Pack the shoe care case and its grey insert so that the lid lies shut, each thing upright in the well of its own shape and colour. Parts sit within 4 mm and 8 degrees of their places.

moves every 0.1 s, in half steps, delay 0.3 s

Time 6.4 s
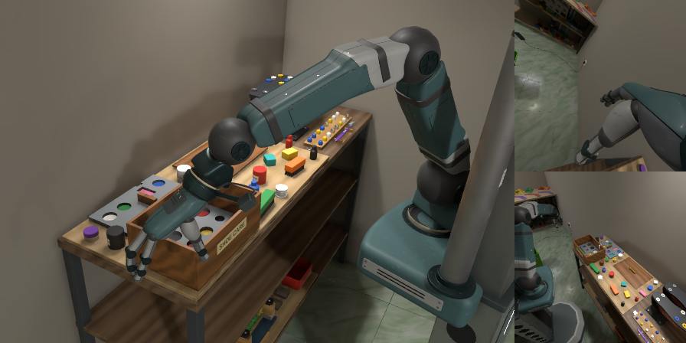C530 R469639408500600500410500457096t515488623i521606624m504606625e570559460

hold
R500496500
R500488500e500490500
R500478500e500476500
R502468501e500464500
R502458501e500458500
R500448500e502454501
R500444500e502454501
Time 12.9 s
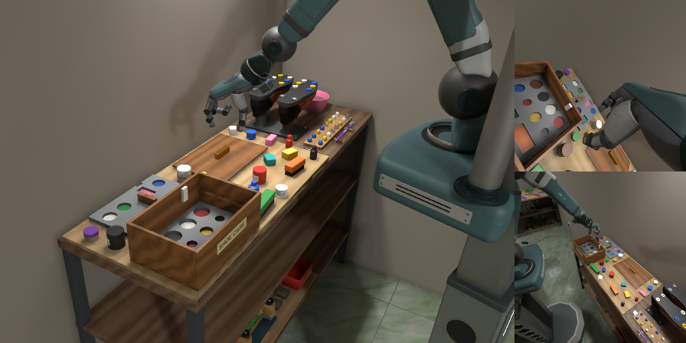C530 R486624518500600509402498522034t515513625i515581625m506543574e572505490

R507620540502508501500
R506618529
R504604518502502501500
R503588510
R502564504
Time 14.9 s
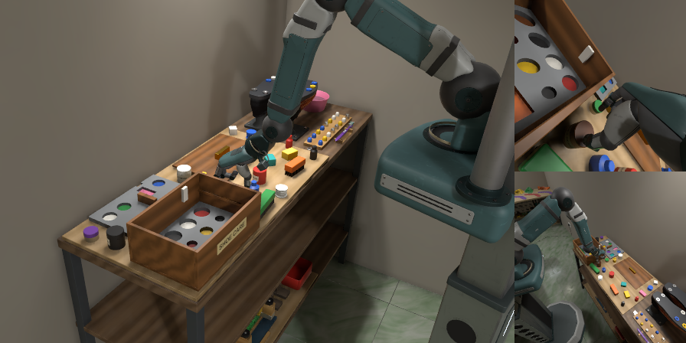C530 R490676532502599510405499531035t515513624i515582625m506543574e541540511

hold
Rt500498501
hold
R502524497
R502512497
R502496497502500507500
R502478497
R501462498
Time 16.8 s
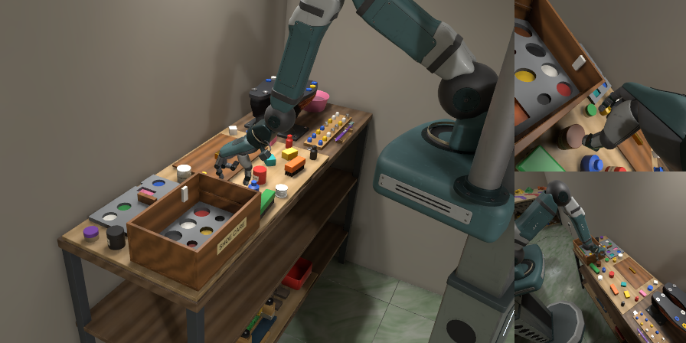C530 R490669532500599511405497531036t515511625i515582625m506543574e545533509

R512512494
R504504498500500500500
hold
R500500500
hold
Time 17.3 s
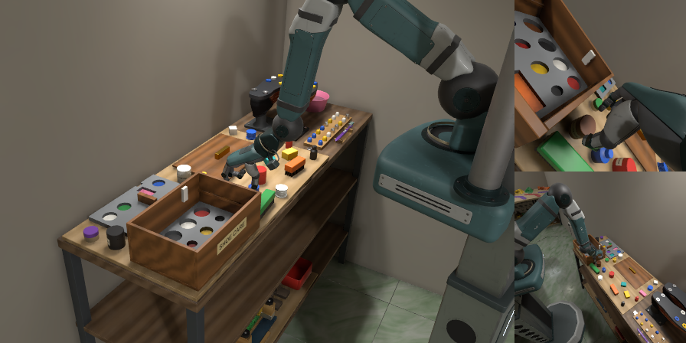C530 R495673529500599511405497530036t515511625i515582625m506543574e543536509

hold
R500514500t500502500i500497500
R501530498t500507499i500492499m500500498
R500534500t500502500i500497500m500500499
R500526500t500499500i500502500m500500501
R503514500t500497500m500500501
hold
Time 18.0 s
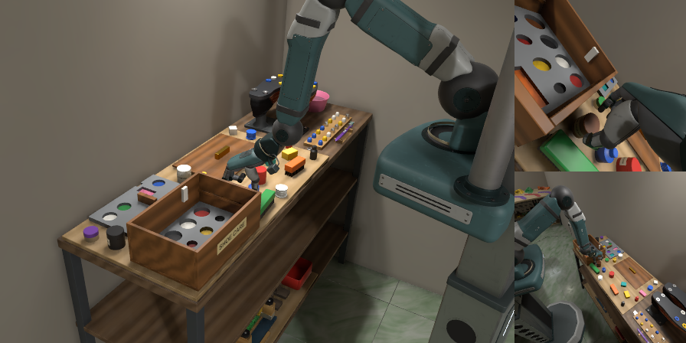C530 R496677529501599511405497530030t515515624i515577625m506543574e542539510

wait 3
Rt500506500i500495500
hold
hold
Rt500504500i500496500
Rt500504500i500496500
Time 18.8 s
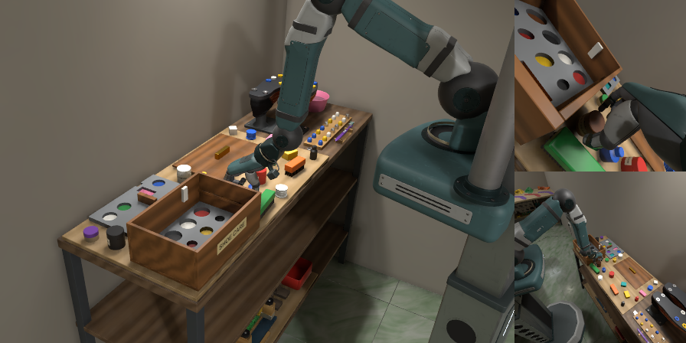C530 R496680529500599511405497530033t515513624i515580625m506543574e540542511

Ri500496500
Rt500499500i500496500
Rt500504499i500495499
Rt500511498i501490498m500500497
Rt501517497i502486497
R500488500m500500497
R500468500t502516497i502485497m500500497
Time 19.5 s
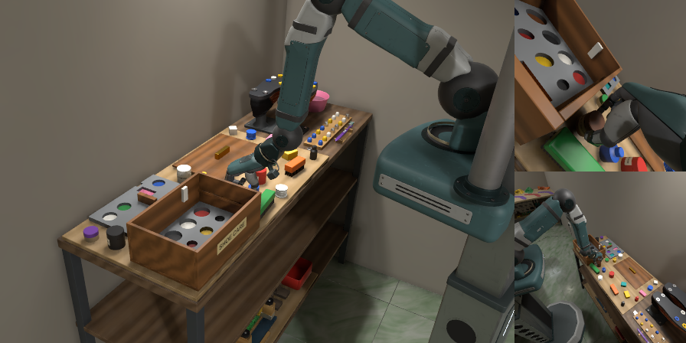C530 R496680529500599511405497530024t515519624i515573625m506543574e540542511

R500446500t501516497m500500497
R500430500m500500497
R500422500m500500497
R500420500
R494422491500498500500m500500497
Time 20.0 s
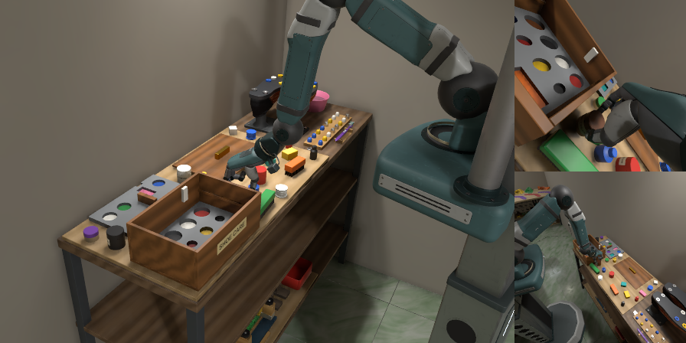C530 R496676529500599511405497530022t515521624i516572625m506543570e543536509

R481424476500494500500
R464436455500488503500m500500497
R445452436502482504500
R432468421501478506500
R423482412501478506500t502515497m500501499
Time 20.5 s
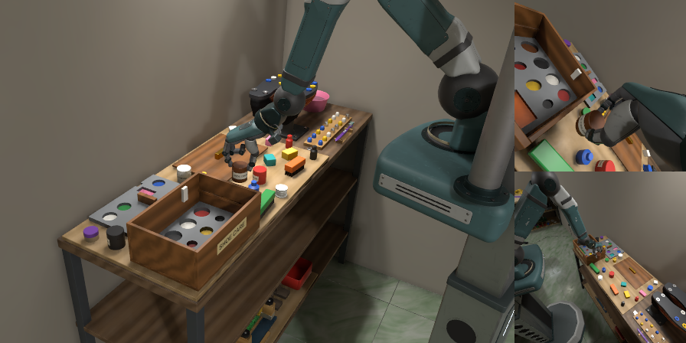C530 R495656528500599511404497529022t515521624i516572625m506543566e554521503

R421492405500478507500
R419502401500478507500
R421510403500478507500
R423520407500480507500
R428532413500482507500
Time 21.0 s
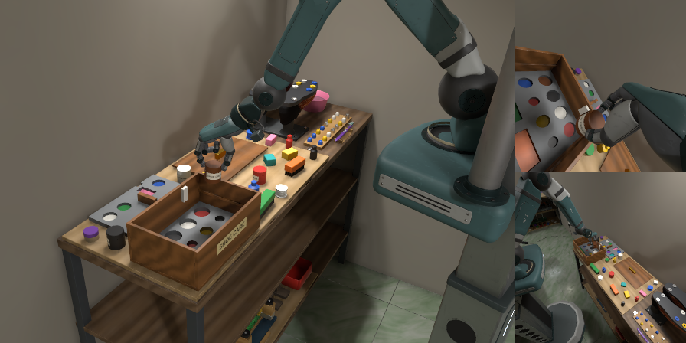C530 R477646507493599512401492510022t516521624i516572625m506544563e552519492

R435542421500484507500
R445556431500488507500
R455568443498490506500
R467576458499494504500
R479576472500496503500
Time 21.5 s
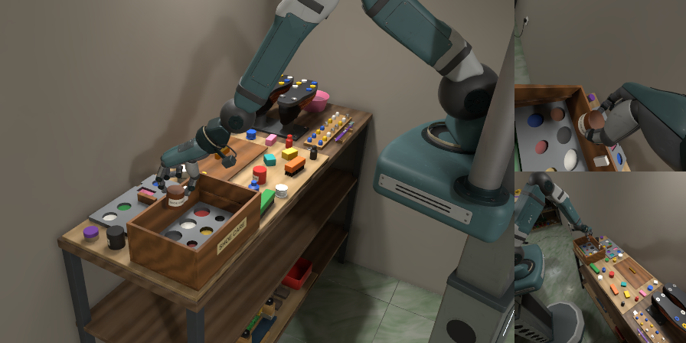C530 R457652485486599510401487493022t516521624i516572625m506544563e541530482

R489566484499498502500
R496548495
R500528497
R500512500
R500502500
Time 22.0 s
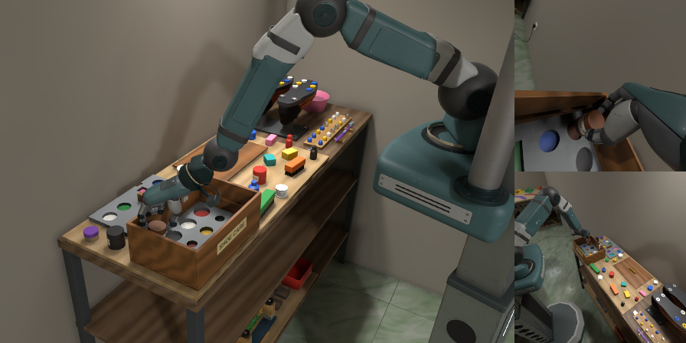C530 R449670475483598509402484488022t516521624i516572625m506544563e530546478

R502500501
hold
hold
hold
R500498503501500496500
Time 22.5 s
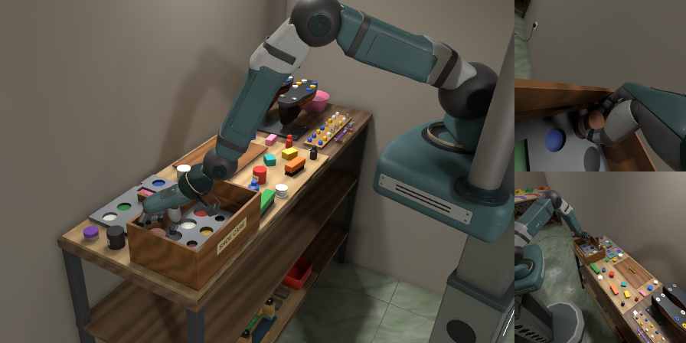C530 R449674475483598508402484488022t516521624i516572625m506544563e529550478

R502498504
R500500503
R502504501
R500504500
R503506500
R504506501
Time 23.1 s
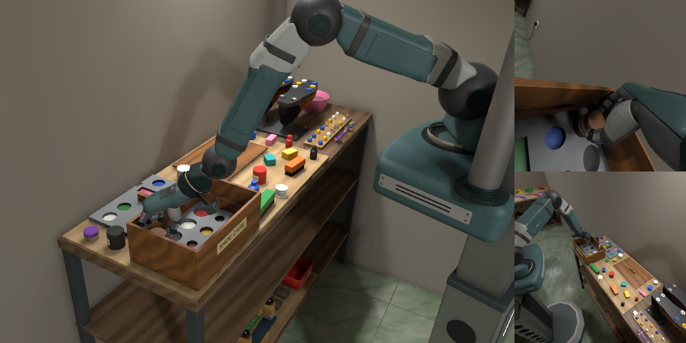C530 R449674475485598509402486488022t516521624i516572625m506544563e529549478

R504508501
R500510500
R497512500
R498508499
hold
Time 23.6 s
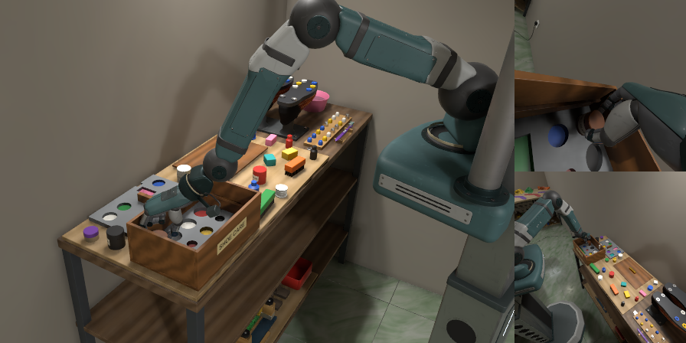C530 R450676475485598509402486488022t516521624i516572625m506544563e529551478

R500500500
hold
hold
Rt501508499i501492499
R500498500t500499500i500499500
R500496500t500498500i500502500
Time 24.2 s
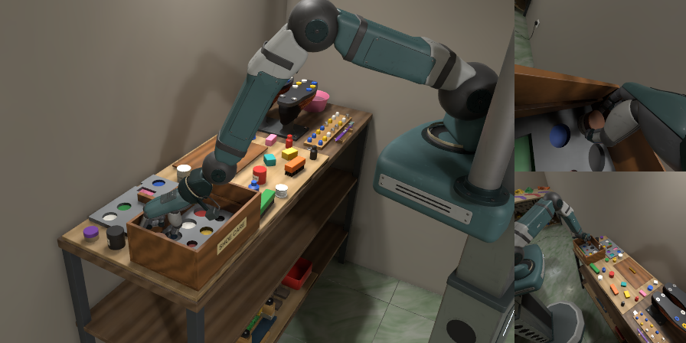C530 R449677475485598509402486488022t516521624i516572625m506544563e528552478

R500492500t500496500i500504500
R500474500t500492500i500508500m500499503
R500454500i500508500m500500506
R497434500501500498500t499496500i499504500m500498507
R490422503501498498500m500500506
R474418508507494498500m500500506
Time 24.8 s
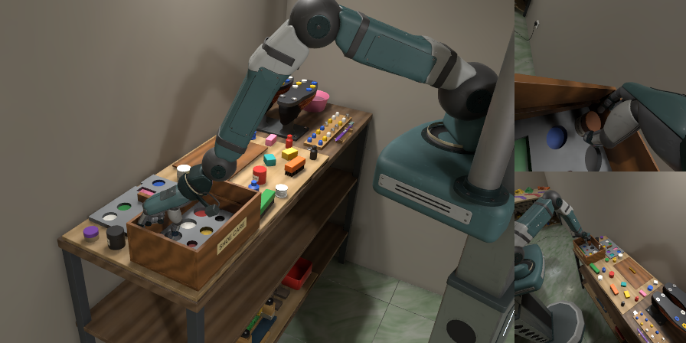C530 R449674475484598509402486488031t516515625i516578625m506544564e529550478

R452422514512490497500
R422448521519484494500
R400482527523478492500
R401530528523478492500
R418564523518482496500
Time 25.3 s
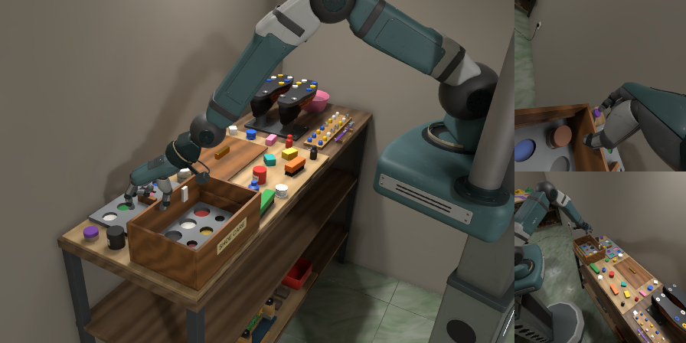C530 R444656477486598513402488483034t515513625i515580625m506543573e534539478

R448580516513488500500
R474578508507492500500
R492560504
R499542502
R500520500
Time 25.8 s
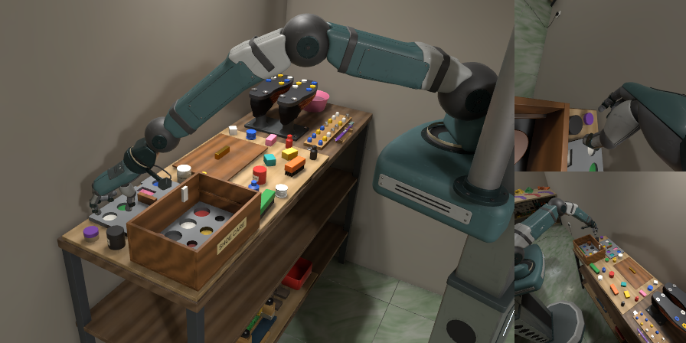C530 R422666483488595528406498466034t515513625i515580625m506544574e526560480

hold
hold
hold
hold
R502516501
R502532501
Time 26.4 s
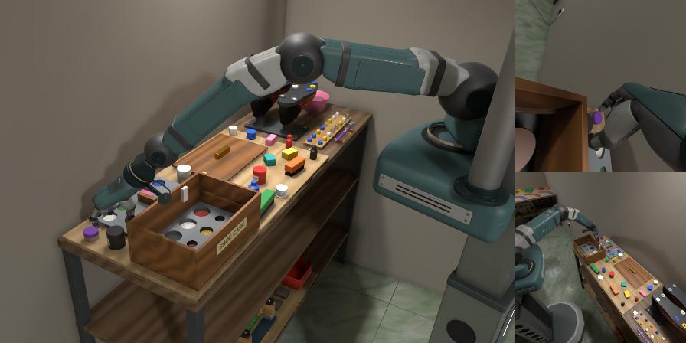C530 R421673483487595528406498465034t515513625i515580625m506544574e524569480

R502536501
R500528500
R500516500
R500506500
hold
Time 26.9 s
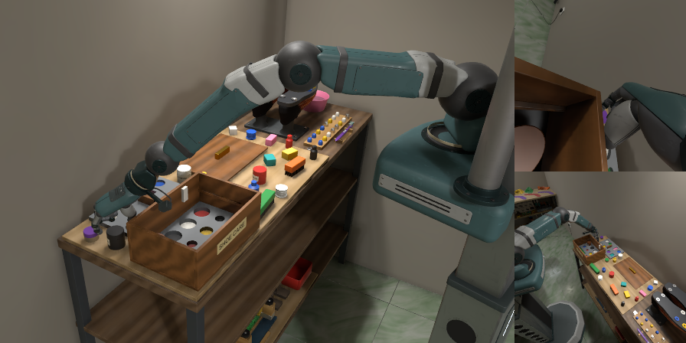C530 R421679483487595528406498465034t515513625i515580625m506544574e523573480

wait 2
Rt500505500i500495500
hold
Ri500495500
Rt500504500i500495500
Rt500504500i500494500
Rt500504500i500494500
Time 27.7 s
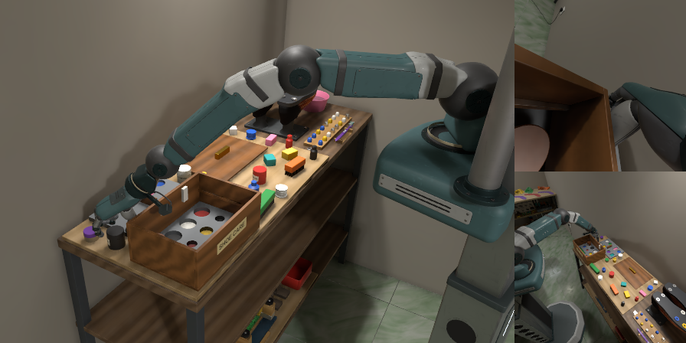C530 R421680483487595528406498465030t515516625i515577626m506544574e523575480

Rt500500499i500497500
Rt500506499i501494499
Rt501512498i502489498m500500497
Rt501517497i502484496
R500488500m500500497
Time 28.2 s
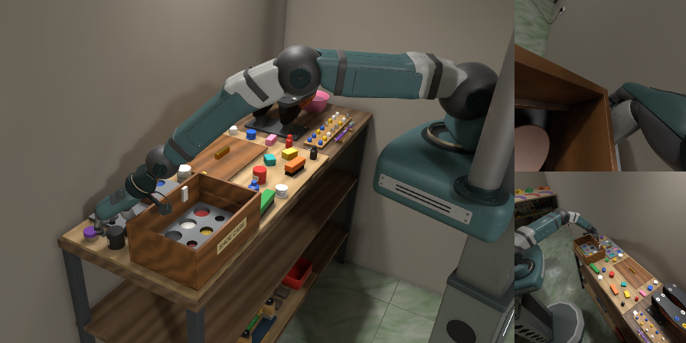C530 R421680483487595528406498465024t515519625i515572626m506544574e523575480

R502470501t501517497i501484496m500500497
R504440501i502484496m500500497
R510412500m500500497
R519390502m500500497
R534384505500502500500
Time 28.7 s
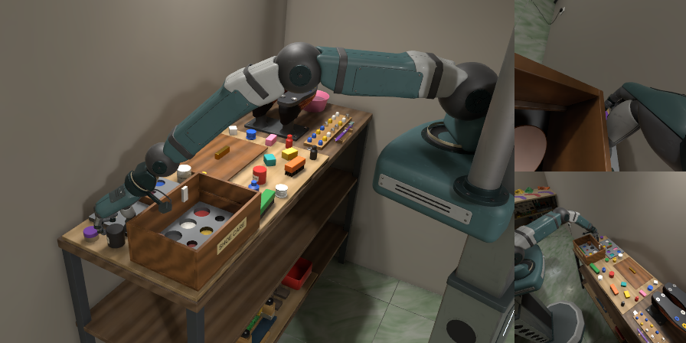C530 R421678483487595528406498465022t515520624i515571625m506544570e524573480

R558398509m500500497
R586426512
R604460515500504497500
R611494516m500501498
R598528513500504500500
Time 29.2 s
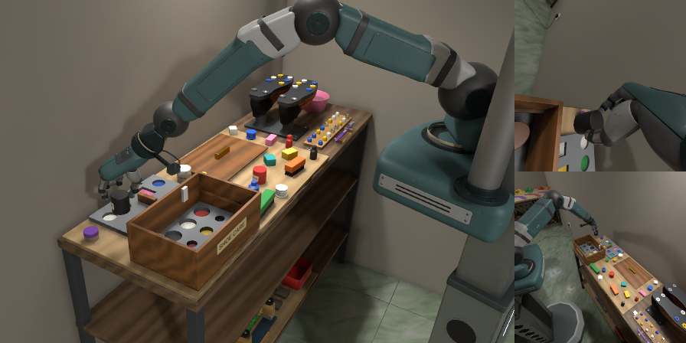C530 R429652484486595528406497466022t515520625i515571625m506544566e530547481

R572556511
R542570507
R519576504500500497500
R506574502
R502570501
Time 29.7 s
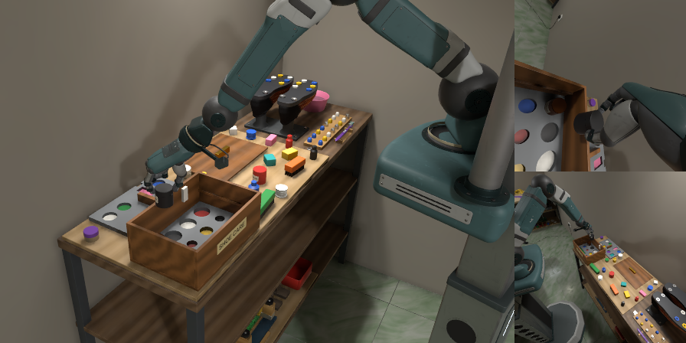C530 R453652487487595529405496468023t515520625i515571625m506545563e539532482

R500560500500500500500
R500544500
R500526500
hold
hold
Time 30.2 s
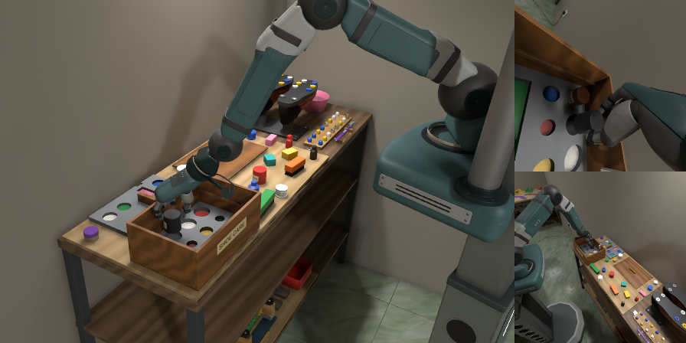C530 R455671488488595529405498468023t515520625i515571625m506545563e532544483

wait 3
R500500500
R500502500
R502504501
hold
R500504500
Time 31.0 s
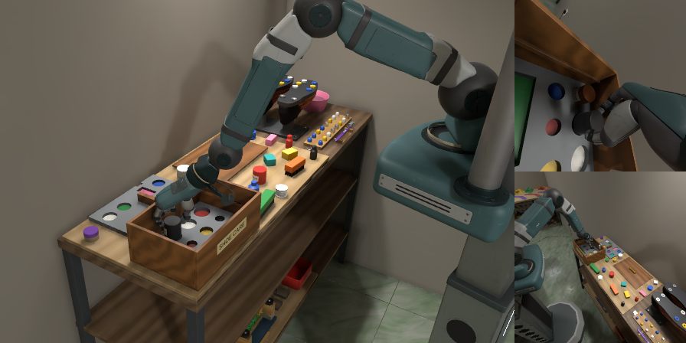C530 R455674488488595529405497468023t515520625i515571625m506545563e530547483

R500506500
R500508500
R500508500
R500510500
R500510500
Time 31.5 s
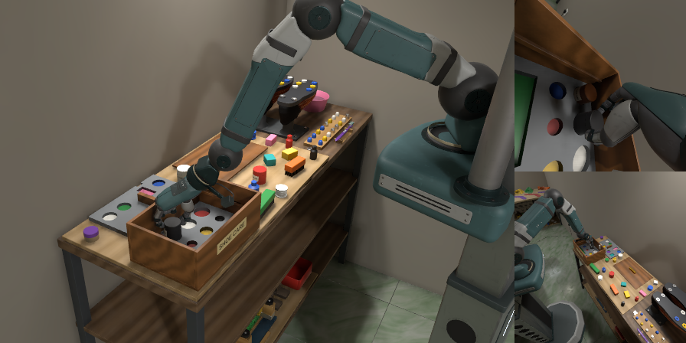C530 R455676488488595529405497468023t515520625i515571625m506545563e530548483

hold
hold
hold
Rt501511498i501489498
R501498498t500503500i500497500
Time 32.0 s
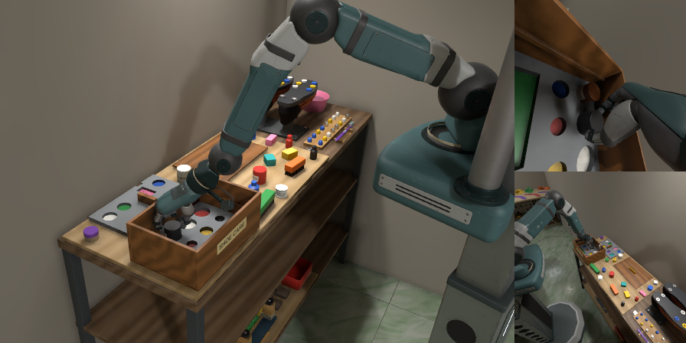C530 R455678488488595529405497468023t515520625i515571625m506545563e529550483

R500496500t500498500i500502500
R500492500t500496500i500503500
R502474501t500494500i500507500m500500501
R502452501t500492500i500509500m500499505
R500432500t500496500i500507500m500500506
R500422503i500503500m500500506
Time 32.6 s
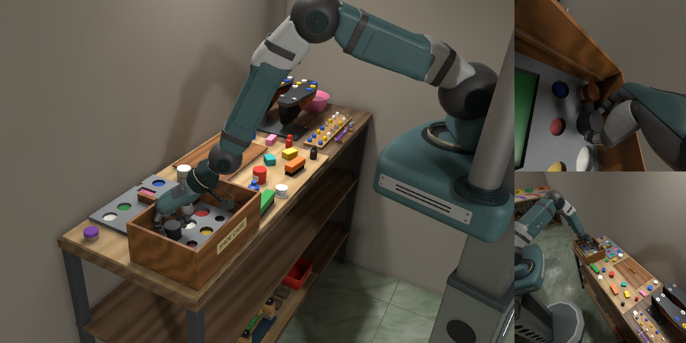C530 R455677488488595529405497468026t515518625i515573626m506545563e529549483

R498420519500502500500m500500506
R499426542500506500500m500499505
R497446573501512498500
R496464602503516500500m500500502
R493482622503518500500
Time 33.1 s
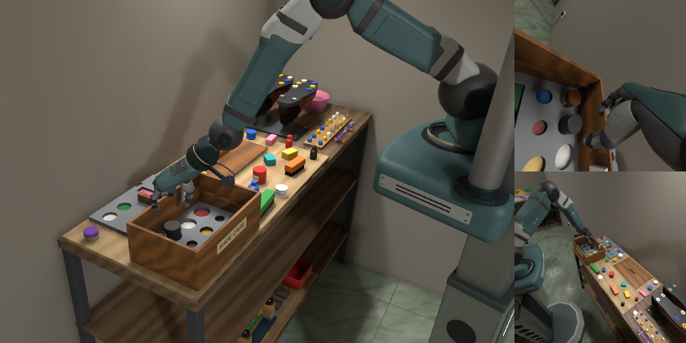C530 R455663488488595529405497468036t515512625i515581626m506544570e536536483

R493494632502520501500
R494500638502522501500
R495504639503520500500
R495512639504518501500
R495524636504518501500
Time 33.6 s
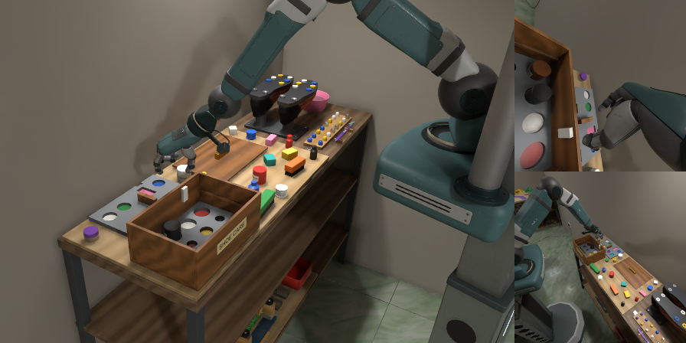C530 R454652515492594532402498483035t515512625i515581626m506544574e540533494

R495542626503516500500
R496556612503514500500
R499566582502510501500
R499570552502506501500
R501558526
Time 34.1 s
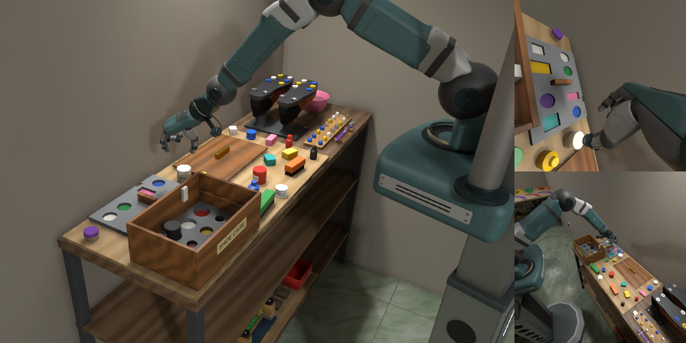C530 R452657549498594535400498500035t515512625i515581626m506544574e538544510

R500542510502500501500
R500520503
R500506500
hold
hold
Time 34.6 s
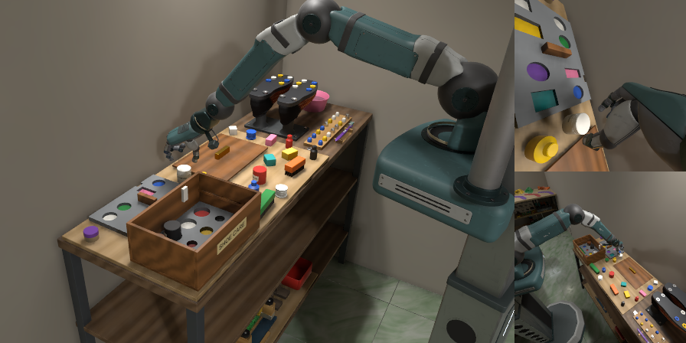C530 R452672562500593536400498505035t515512625i515581626m506544574e535559517

hold
R502516501
R502532501
R502538501
R500530500
R500516500
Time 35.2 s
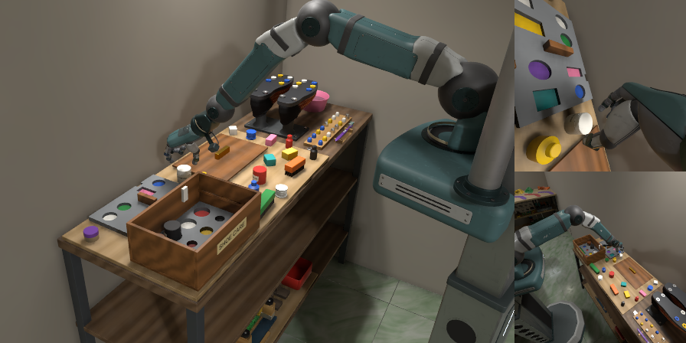C530 R452674562500593536400498505035t515512625i515581626m506544574e535561517

hold
hold
hold
hold
Rt500505500i500495500
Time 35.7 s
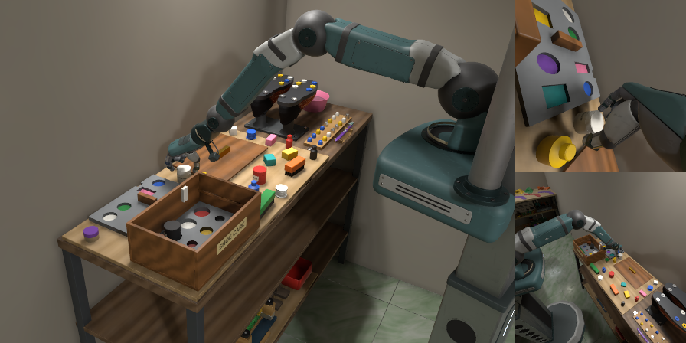C530 R452680562500593536400498505035t515512625i515581626m506544574e534566517

hold
Ri500495500
Rt500504500i500494500
Rt500504500i500494500
Rt500504500i500493500
Rt500500499i500496500
Rt500506499i500493499m500500499
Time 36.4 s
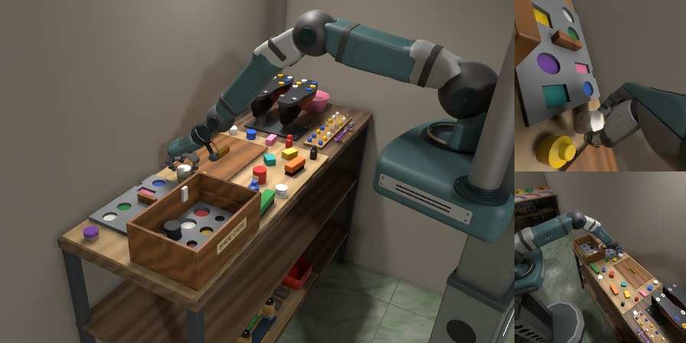C530 R452680562500593536400498505026t515518625i515574626m506544574e534566517

Rt500512498i501488497m500500497
Rt501518497i502484496
R501488498i502485496m500500497
R501464498t501518497i502484496m500500497
R502432491t501518496m500500497
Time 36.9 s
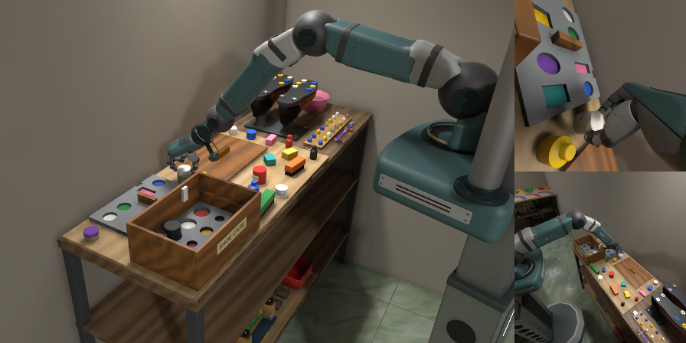C530 R452680562500593536400498505023t515519624i515570626m506544572e534566517

R503400482500498500500m500500497
R507386460500496500500
R513390437500492500500m500500497
R516410412500488500500
R520434390500484500500
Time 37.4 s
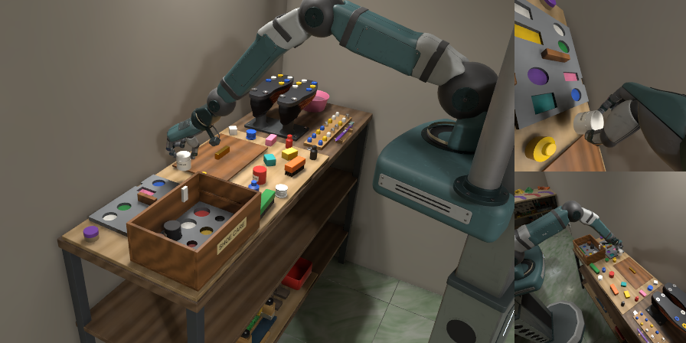C530 R452668560499593536400498504022t515520624i515570626m507544568e536555516

R522462374498482499500m500500497
R523482367498480499500
R522500368498478499500
R522510371500478500500m500501499
R521526383498480499500
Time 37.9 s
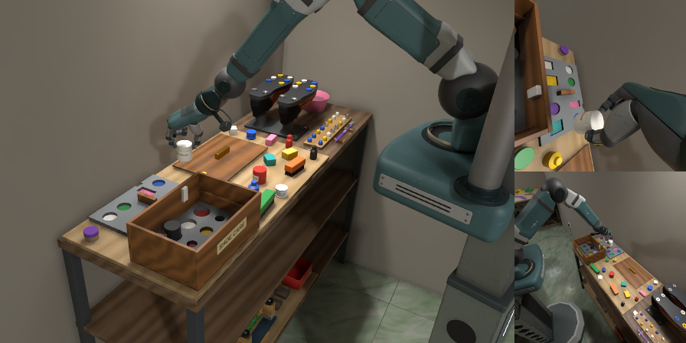C530 R457647533494593536400497491022t515520624i515570626m507544564e543532503

R516542399498482499500
R511560428498488499500
R505572461500492500500
R502580484
R499580494
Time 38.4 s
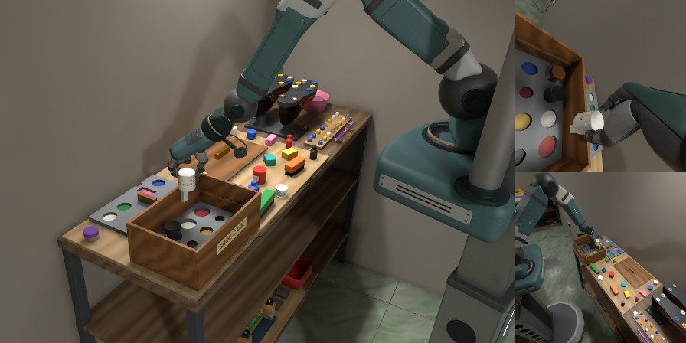C530 R462653505488593534404497474023t515520624i515570626m507545563e543528490

R500568497
R500550500
R502528501
R500512500
hold
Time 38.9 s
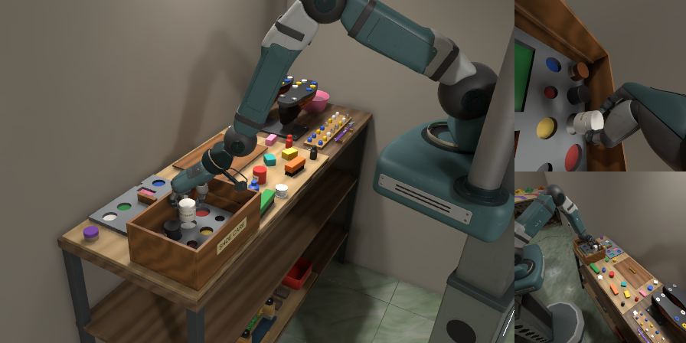C530 R463672501488593534404498472023t515520624i515570626m507545563e534541490

hold
hold
R502498501
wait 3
R500500500
R503502500502498501500
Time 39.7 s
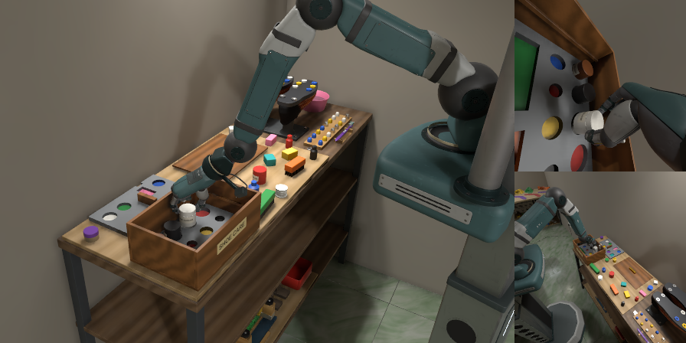C530 R463674502487593534404497472023t515520624i515570626m507545563e532545490

R503504500
R500506500
R500506500
R500506500
R502506501
R500508500
R500510500
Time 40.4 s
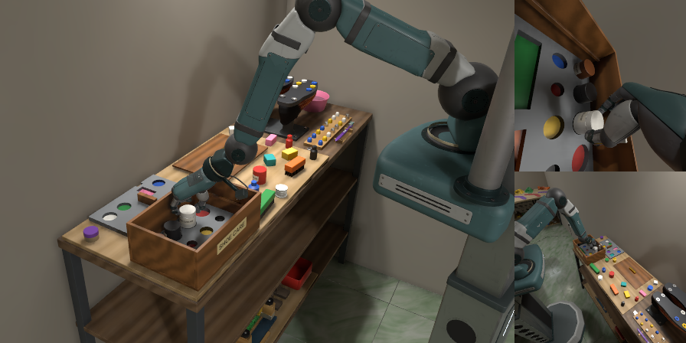C530 R463676501487593535404497471023t515520624i515570626m507545563e532546490

R500510500
hold
hold
Rt500515497i502485496
R500498500t500507499i501493499
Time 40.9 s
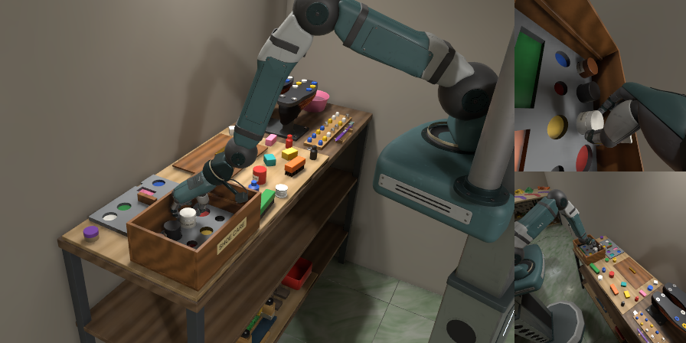C530 R463678501487593535404497471023t515520624i515570626m507545563e531548490

R500496500t500499500i500501500
R500492500t500497500i500503500
R500476500t500496500i500504500
R502458501t500491500i500511500m500499504
R502440501t500494500i500509500m500499506
